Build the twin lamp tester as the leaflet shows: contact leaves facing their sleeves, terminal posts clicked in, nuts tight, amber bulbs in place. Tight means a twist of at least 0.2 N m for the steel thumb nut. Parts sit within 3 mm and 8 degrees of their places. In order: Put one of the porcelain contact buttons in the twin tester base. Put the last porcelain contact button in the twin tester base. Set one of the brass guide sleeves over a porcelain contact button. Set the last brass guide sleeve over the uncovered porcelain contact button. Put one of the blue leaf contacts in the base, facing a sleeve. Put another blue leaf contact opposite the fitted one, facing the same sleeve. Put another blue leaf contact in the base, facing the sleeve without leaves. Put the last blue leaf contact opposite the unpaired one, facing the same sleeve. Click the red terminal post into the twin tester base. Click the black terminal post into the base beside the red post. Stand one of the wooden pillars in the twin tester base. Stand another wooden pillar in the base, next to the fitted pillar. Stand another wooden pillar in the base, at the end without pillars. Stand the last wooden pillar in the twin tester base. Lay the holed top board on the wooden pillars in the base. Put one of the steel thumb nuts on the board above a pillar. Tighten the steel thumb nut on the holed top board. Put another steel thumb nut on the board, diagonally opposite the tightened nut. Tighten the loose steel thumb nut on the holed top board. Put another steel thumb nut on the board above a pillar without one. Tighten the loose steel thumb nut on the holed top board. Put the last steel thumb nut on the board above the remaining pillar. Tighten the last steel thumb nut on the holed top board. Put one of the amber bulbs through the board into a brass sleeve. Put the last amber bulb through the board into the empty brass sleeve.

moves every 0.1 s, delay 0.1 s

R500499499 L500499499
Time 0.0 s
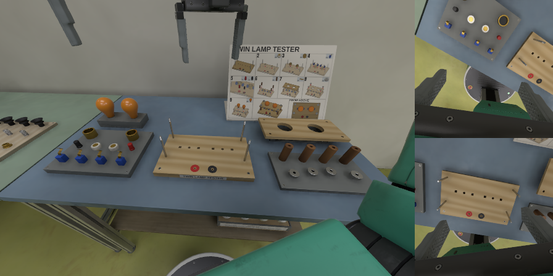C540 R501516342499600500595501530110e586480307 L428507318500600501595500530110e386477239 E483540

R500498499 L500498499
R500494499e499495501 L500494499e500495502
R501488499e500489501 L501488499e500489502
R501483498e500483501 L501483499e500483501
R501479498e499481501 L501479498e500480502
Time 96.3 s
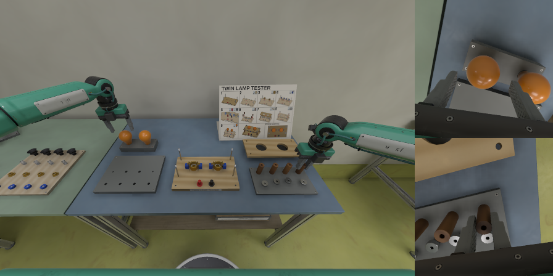C542 R602624341500600500600500494021e655547267 L394607384500600500599500517079e360547297 E500542

R491456499e498487501
R480455498500499500500e494483509
R468460498e490480517
R457471498500499500500e486479525
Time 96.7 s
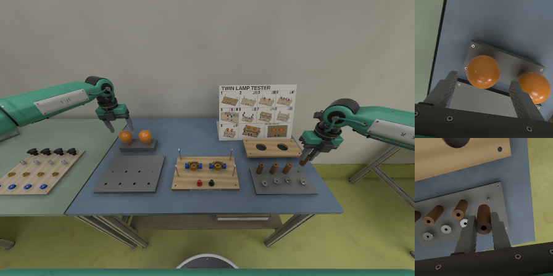C542 R598607341500600501600500495021e654543267 L394607384500600500599500517079e360547297 E500542

R450483497
R446490497
R445493497
R445493497500499501500e472481537
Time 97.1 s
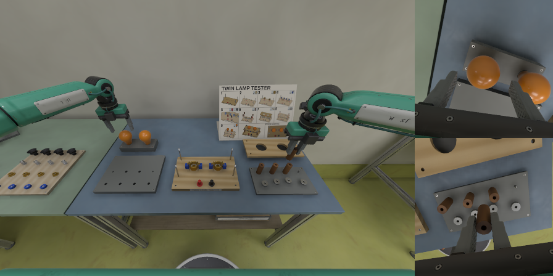C542 R575599340501600500600499495021e645533282 L394607384500600500599500517079e360547297 E500542

R445494496e468480537
R446493496
R446494497500499500500
R446494497e461486535
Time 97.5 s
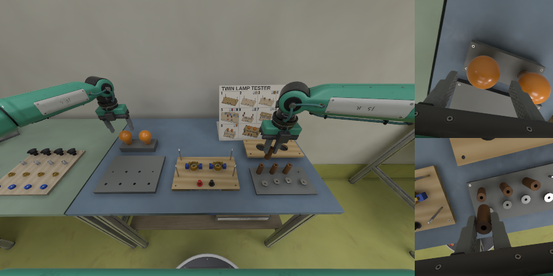C542 R555597339500600500600500496021e635527294 L394607384500600500599500517079e360547297 E500542

R445494497e459484532
R446493497501499501500
R446493497
R446493496e454491526
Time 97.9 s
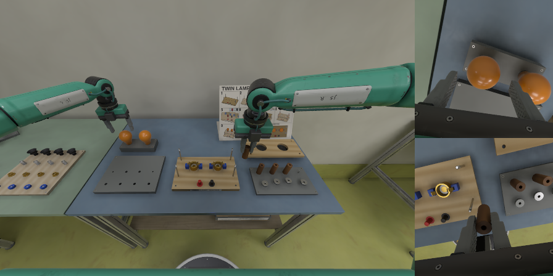C542 R530594338501600501600499498021e614520310 L394607384500600500599500517079e360547297 E500542

R447493497e452491523
R446493497500499501500e451493521
R446494496e450496519
R446494496e449496516
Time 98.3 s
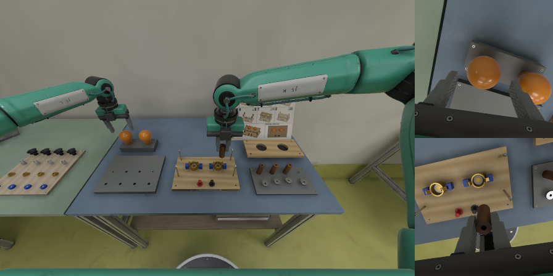C542 R510592338501600500600499498021e598517317 L394607384500600500599500517079e360547297 E500542

R447494497500499500500e449497513
R447493497e449499511
R447494497e449502509
R449498497e450503506
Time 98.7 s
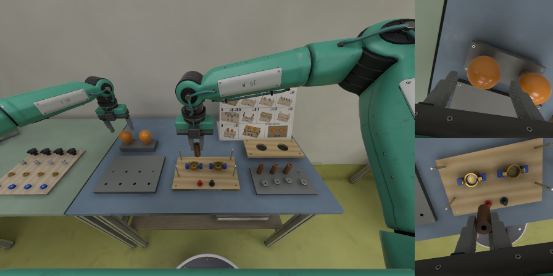C542 R484589336501600500600499499021e571515323 L394607384500600500599500517079e360547297 E500542

R453503497
R469511497501499501500
R487516498
R499512499
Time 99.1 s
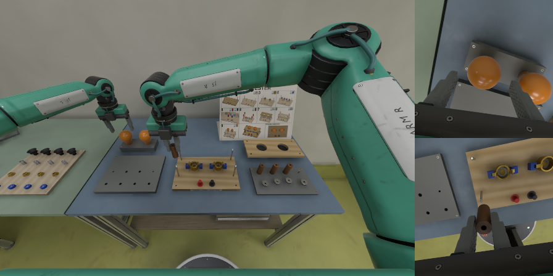C542 R468592336501600501600499500021e558518325 L394607384500600500599500517079e361547297 E500542

hold
R501500499
L500499498
hold
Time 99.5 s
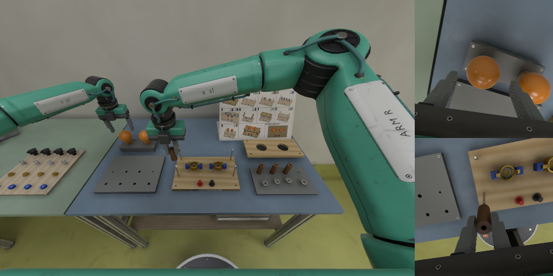C542 R467594336500600501600500500021e558519325 L394607384500600500599500517079e360546297 E500542

hold
R502499499
R503499499
hold
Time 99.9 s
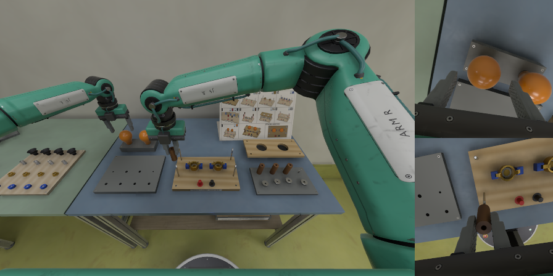C542 R468594336500600501600500500021e558519325 L394607384500600500599500517079e360547297 E500542

hold
hold
R501509498
R501518498
R501520498499500500500
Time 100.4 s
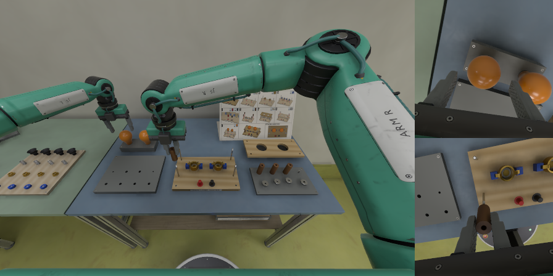C542 R468597336500600501600500500021e558521326 L394607384500600500599500517079e360547297 E500542

R501516498
R501512498
R501511498
R501516499e496507502
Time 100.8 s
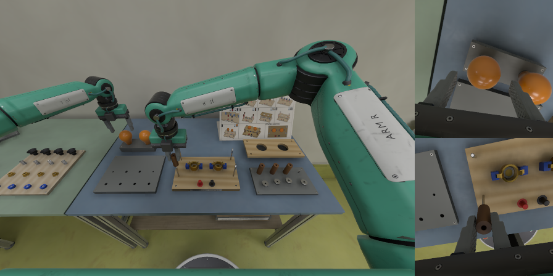C542 R468603335500600500600500500021e557523327 L394607384500600500599500517079e360547297 E500542

R501523499
R501527499
R501528499
R501527499
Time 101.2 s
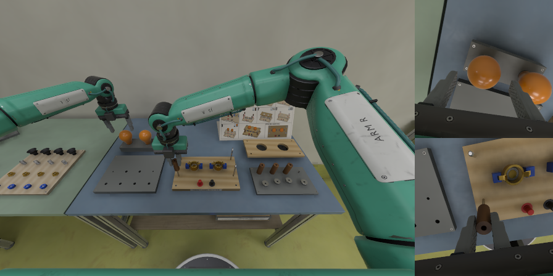C542 R468613335500600500600500500021e555529329 L394607384500600500599500517079e360546297 E500542

R501523499501500501490
R500517499
R500512499500500500500
R501506499
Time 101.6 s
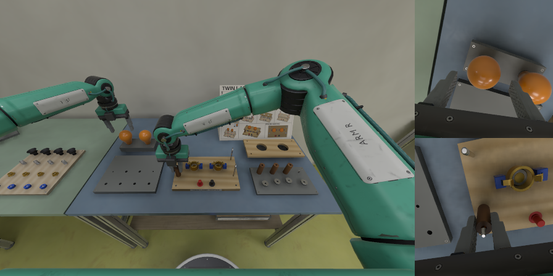C542 R468623335500600500600500500021e554533330 L394607384500600500599500517079e360546297 E500542

hold
hold
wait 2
R501500499500500500513
hold
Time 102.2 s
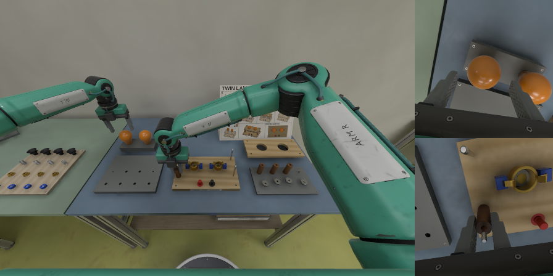C542 R468623335500600500600500500021e554533330 L394607384500600500599500517079e360546297 E500542

hold
hold
R501493499
R501484499
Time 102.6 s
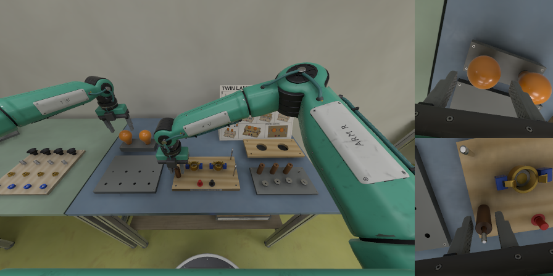C542 R468624335500600500600500500034e554534330 L394607384500600500599500517079e360546297 E500542

R501473499e502487497
R501467499e503482495
R504461499
R509456500
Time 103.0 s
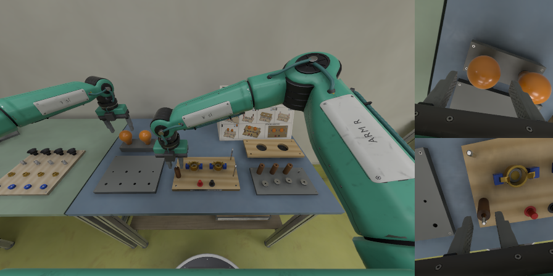C542 R468613335500600500600500500034e555528329 L394607384500600500599500517079e360546297 E500542

R522459501
R538471501
R550486502e546491494
R555498502e549496493
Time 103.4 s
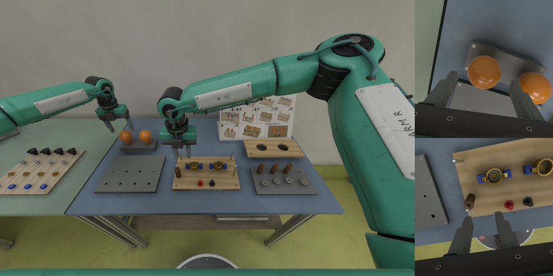C542 R479598336500600500600500500034e566520326 L394607384500600500599500517079e360546297 E500542

R556505501e550503493
R556507501e550505491
R556507502500500500503e549505488
R556507502
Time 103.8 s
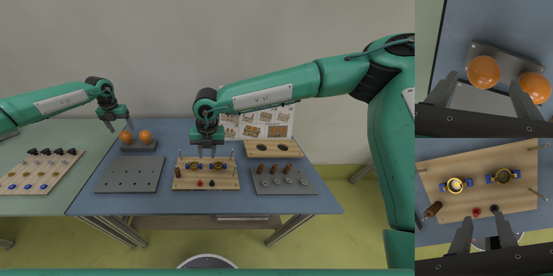C542 R501601337500600500600500500034e587520322 L394608384500600500599500517079e360547297 E500542

R556506502
R556507501
R556507501e545509477
R556507501e543508474
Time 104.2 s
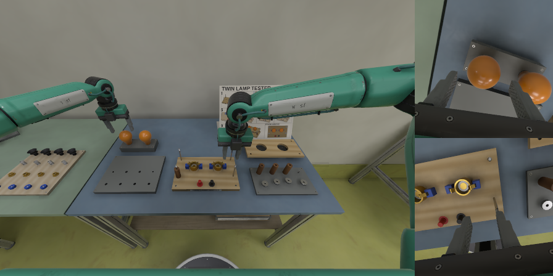C542 R527604338499600500600501500037e613524312 L394608384500600500599500517079e360547297 E500542

R556506502e542510472
R556507502e540514471
R556507502500500499500e539514469
R556507502e536515468
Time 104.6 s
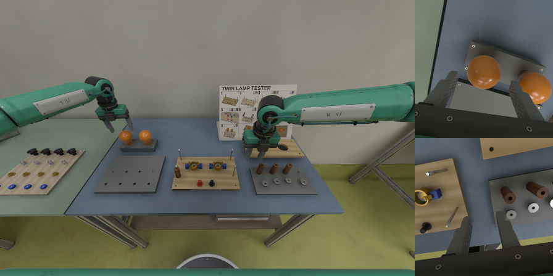C542 R547607339499600500600501500037e627527302 L394607384500600500599500517079e360547297 E500542

R555507502e533515467
R555507502e531516466
R555507502e527517467
R554507502e524515467
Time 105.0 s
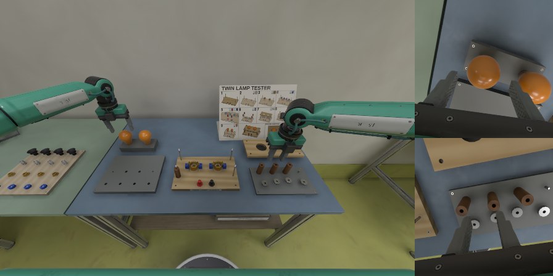C542 R570610341499600500600501500037e642534287 L394607384500600500599500517079e360547297 E500542

R545510501
R530512500
R515510499
R505505499
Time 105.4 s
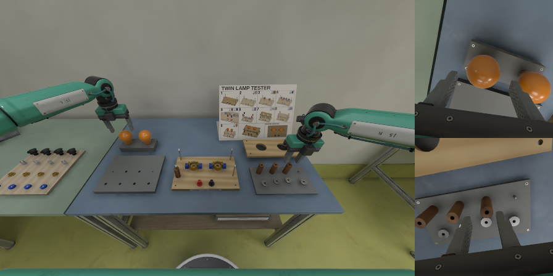C542 R587615341499600500600501500037e650540275 L394607384500600500599500517079e359547297 E500542

hold
hold
hold
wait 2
R499499499
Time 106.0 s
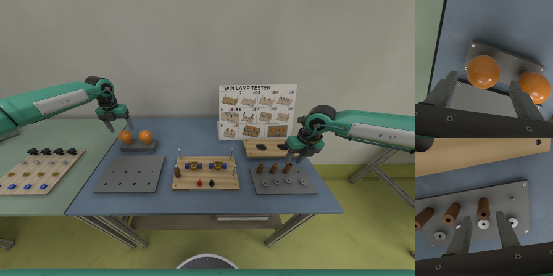C542 R587615341500600500600500500037e651540275 L394607384500600500599500517079e360547297 E500542

hold
R499499499
hold
hold
R500510500
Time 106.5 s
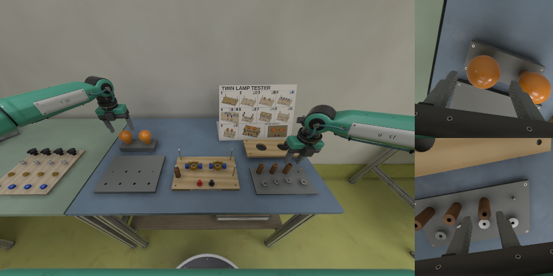C542 R587615341500600500600500500037e650540275 L394607384500600500599500517079e360547297 E500542

R500520500
R501524499
R501520499
R500511499
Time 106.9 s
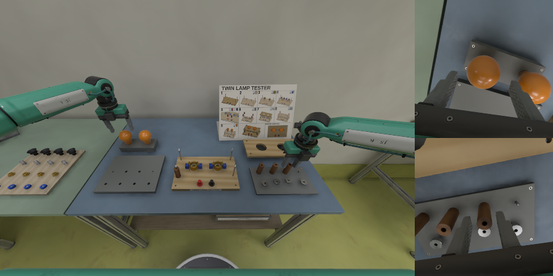C542 R587624341500600500600500500037e650543277 L394607384500600500599500517079e360547297 E500542

hold
hold
R500499499500500500476
hold
hold
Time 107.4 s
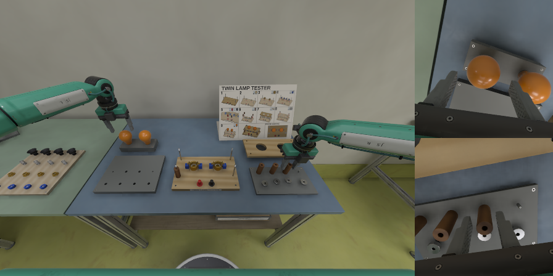C542 R587625341500600500600500500027e650543277 L394607384500600500599500517079e360547297 E500542

hold
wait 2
R500489499
R500476499
R498461500
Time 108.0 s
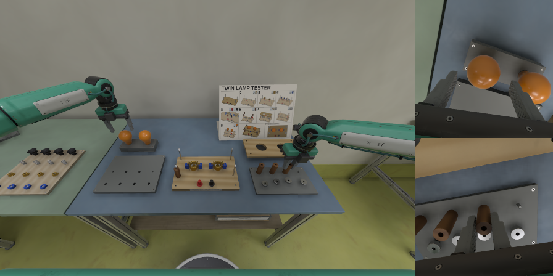C542 R587624341500600500600500500021e650543277 L394607384500600500599500517079e360547297 E500542

R494452500
R482451502
R468456503
R454469506e476474532
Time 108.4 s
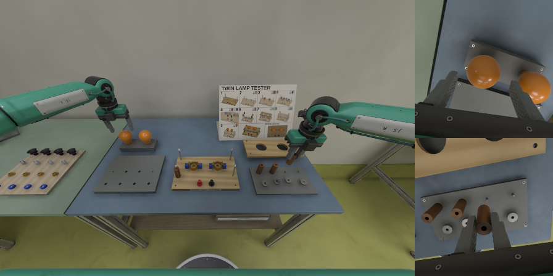C542 R582604342500600500600500500021e648536279 L394607384500600500599500517079e359547297 E500542

R447482507e469476539
R443492507e465479541
R442495507
R442496507
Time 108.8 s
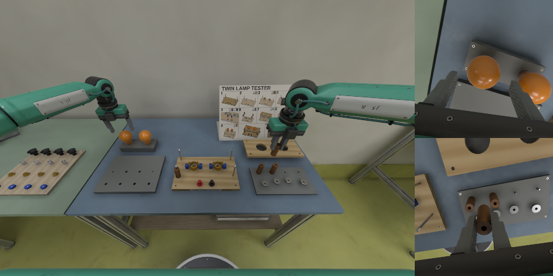C542 R563597345501600500600499500021e638529291 L394607384500600500599500517079e360547297 E500542

R442495507
R443495507e455489535
R443495507e453489532
R443496506e451492530
